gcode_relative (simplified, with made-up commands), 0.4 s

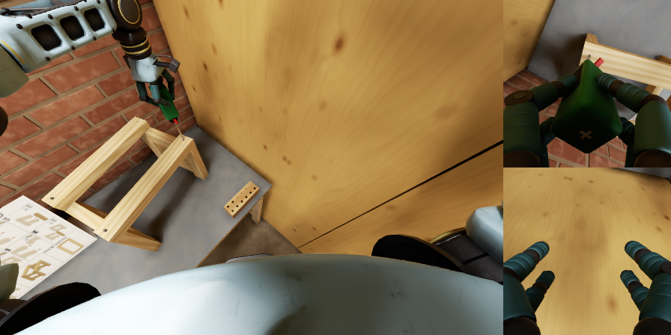R 442 -62 1558, 35 -28 -90, 64 77 1, 78, tips 19 -47 131, 19 47 131, -19 47 131, -19 -47 131. L 600 196 1247, 3 1 -100, -95 31 -3, 16, tips 21 15 128, 19 -17 129, -19 -16 129, -19 17 129. Base. Camera 116 -10 1597, 51 -7 -86, -13 -99 0

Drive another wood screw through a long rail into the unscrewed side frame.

T1 G91 G1 X0.0 Y0.0 Z0.0 A0.0 B0.0 C0.0 S77.4
T2 G91 G1 X-0.3 Y-0.4 Z-1.5 A0.0 B0.0 C0.0 S1.3
